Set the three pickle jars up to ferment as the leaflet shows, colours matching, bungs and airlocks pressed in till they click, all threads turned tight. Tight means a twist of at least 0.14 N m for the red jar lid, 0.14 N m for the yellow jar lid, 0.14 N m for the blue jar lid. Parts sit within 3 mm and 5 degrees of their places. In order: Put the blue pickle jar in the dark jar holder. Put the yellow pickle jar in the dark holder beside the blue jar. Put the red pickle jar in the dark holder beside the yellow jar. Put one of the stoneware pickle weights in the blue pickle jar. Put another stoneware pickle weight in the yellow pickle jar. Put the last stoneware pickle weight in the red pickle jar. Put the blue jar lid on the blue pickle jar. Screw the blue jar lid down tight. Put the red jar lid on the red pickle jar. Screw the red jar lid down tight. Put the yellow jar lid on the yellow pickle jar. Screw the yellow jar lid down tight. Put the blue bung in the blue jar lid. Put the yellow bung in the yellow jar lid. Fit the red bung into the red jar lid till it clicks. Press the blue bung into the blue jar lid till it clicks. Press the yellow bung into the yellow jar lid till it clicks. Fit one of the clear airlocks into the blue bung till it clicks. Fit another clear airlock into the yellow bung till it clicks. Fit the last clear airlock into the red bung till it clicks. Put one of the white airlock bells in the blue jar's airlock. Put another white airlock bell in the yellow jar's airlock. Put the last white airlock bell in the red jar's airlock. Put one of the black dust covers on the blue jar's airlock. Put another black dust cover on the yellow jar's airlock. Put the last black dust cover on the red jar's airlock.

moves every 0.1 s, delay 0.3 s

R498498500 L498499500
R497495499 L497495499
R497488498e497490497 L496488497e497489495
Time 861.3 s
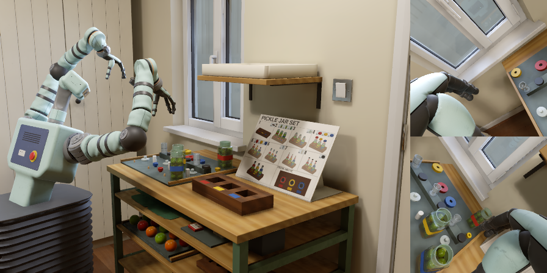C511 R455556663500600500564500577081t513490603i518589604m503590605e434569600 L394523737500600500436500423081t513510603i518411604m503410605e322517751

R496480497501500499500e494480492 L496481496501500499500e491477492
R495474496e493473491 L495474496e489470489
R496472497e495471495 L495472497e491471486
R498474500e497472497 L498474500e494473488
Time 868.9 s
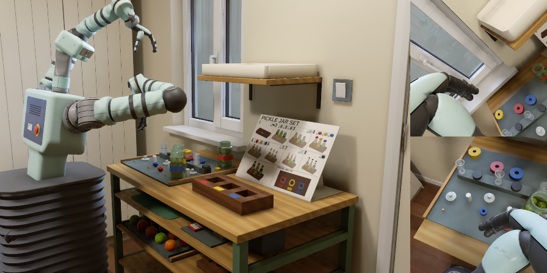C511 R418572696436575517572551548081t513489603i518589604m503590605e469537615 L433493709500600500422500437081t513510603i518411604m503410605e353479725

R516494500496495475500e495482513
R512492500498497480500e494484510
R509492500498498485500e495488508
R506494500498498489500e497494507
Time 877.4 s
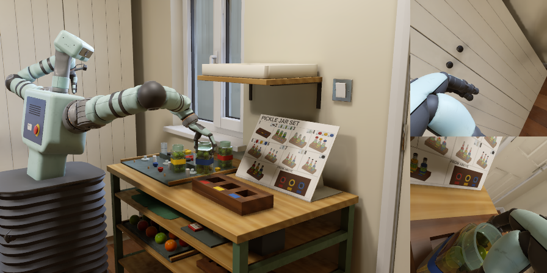C511 R499590637500600500589501455052t513508605i518573606m503573605e455530578 L327544791500600500525499403081t513510603i518411604m503410605e265531758

R536497458499520499500
R535498458499517499500
R533499461499513499500
R529500466499508499500
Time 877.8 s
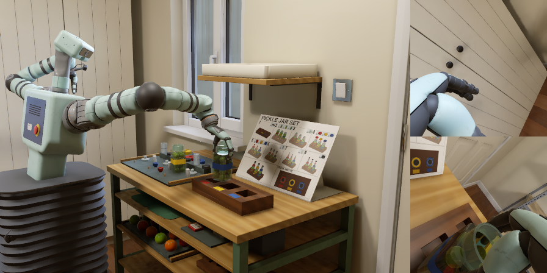C511 R515590618499600501569501427052t513508605i518573606m503573605e454531576 L327544791500600500525499403081t513510603i518411604m503410605e265531758

R522501473499504498500
R514503482499502498500
R508505491
R503502497
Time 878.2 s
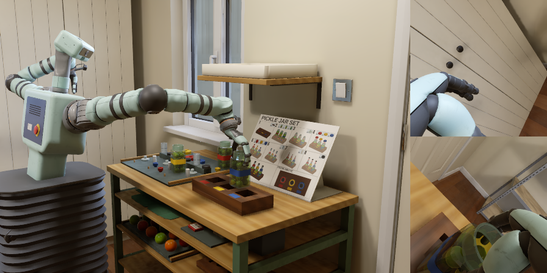C511 R529591601499600501555501417052t513508605i518573606m503573605e456533578 L327544791500600500525500403081t513510603i518411604m503410605e265532758

hold
R498497500
R498497500
hold
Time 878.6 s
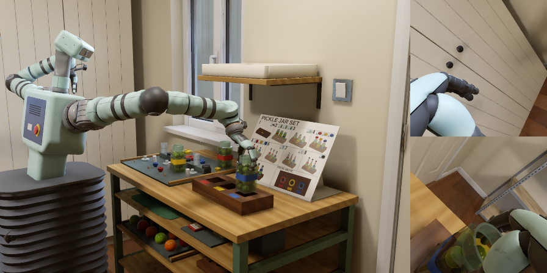C511 R533593597500600500554500416052t513508605i518573606m503573605e457535579 L327544791500600500525500403081t513510603i518411604m503410605e265532758

hold
Rt500528494
R498496502
hold
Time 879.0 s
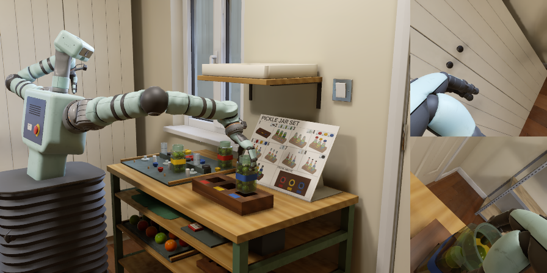C511 R533593597500600500554500416052t513508605i518573606m503573605e456535579 L327544791500600500525500403081t513510603i518411604m503410605e265531758

hold
hold
R499497496500501500500
R500498494
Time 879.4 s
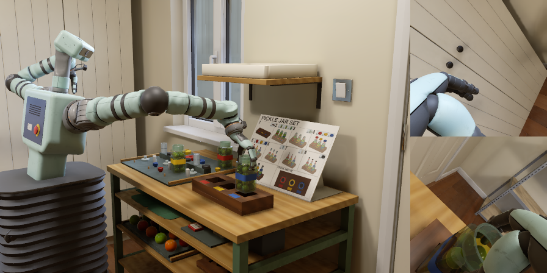C511 R533593598500600500554500416052t512508604i518573606m503573605e457535579 L327544791500600500525500403081t513510603i518411604m503410605e265531758

R500498496
R499498498t503529494
R498500500
R498502500
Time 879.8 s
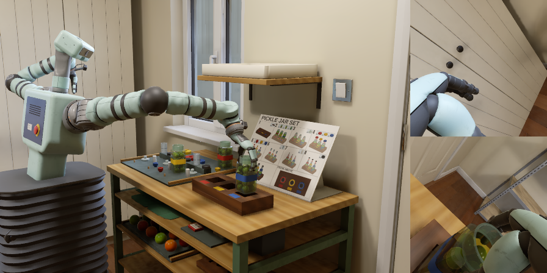C511 R533594596500600500553500416052t512508604i518573606m503573605e457535579 L327544791500600500525500403081t513510603i518411604m503410605e265531758

R499502500
R499503500
R498505500
R498506500
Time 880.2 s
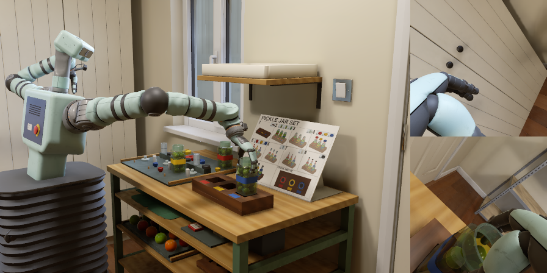C511 R533595596500600500554500416052t513508604i518573606m503573605e457535579 L327544791500600500525500403081t513510603i518411604m503410605e265531758

R498507500
R498508500
R499506500
R499504500
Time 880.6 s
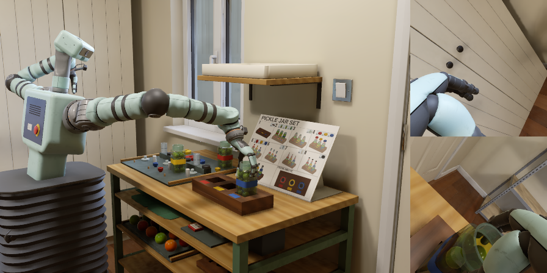C511 R533599596500600500554500416052t513508604i518573606m503573605e457536579 L327544791500600500525500403081t513510603i518411604m503410605e265531758

R498501500
R498500500t502522497i499486499m501492499
Rt500507500i500495500m500497500
Rt500499500i500501500m500501500
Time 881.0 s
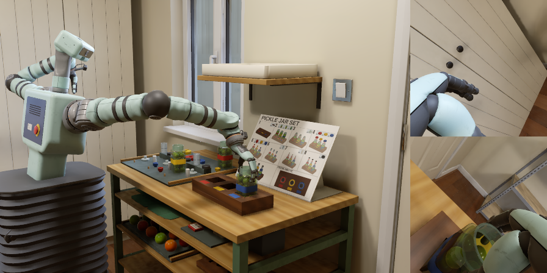C511 R533603596500600500554500416052t513508604i518573606m503573605e458538580 L327544791500600500525500403081t513510603i518411604m503410605e265531758

Rt500499500i500501500m500501500
Rt500499500i500502500m500502500
R499499500t500498500i500502500m500502500
Rt500494500i500505500m500506500
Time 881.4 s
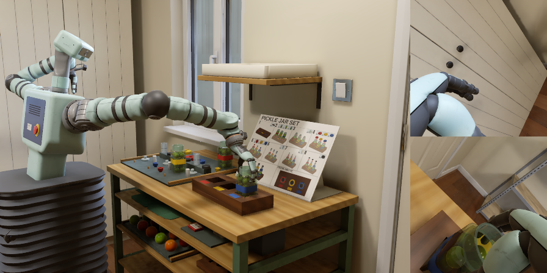C511 R533603596500600500554500416055t513506605i518574605m503574605e458538580 L327544791500600500525499403081t513510603i518411604m503410605e265531758

Rt500492500i500507500m500507500
Rt500494500i500505500m500504500
Rt500498500i500501500m500499500
Ri500498500m500498500
hold
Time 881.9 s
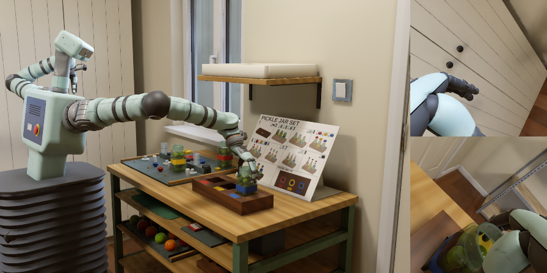C511 R533604596500600500554500416069t512499605i518581606m503581605e458538580 L327544791500600500525499403081t513510603i518411604m503410605e265531758

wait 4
R499499499
hold
hold
hold
R499490500
R499480500t500497500i500503500m500503500
R497471502
R494466507500499500500t500498500
